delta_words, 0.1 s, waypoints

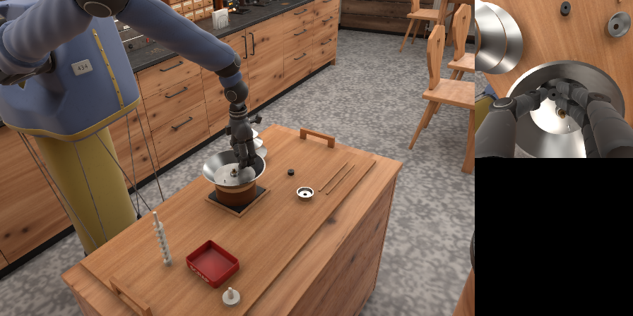R -39 726 1074, 1 100 -1, 43 -1 -90, 13, tips 0 -22 176, 15 14 178, -15 13 178. Base. Camera 863, -4 55 83, 100 8 0

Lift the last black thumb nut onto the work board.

R up 2 ccw 19 close 13t500508497i500492497m500493497 B500500500
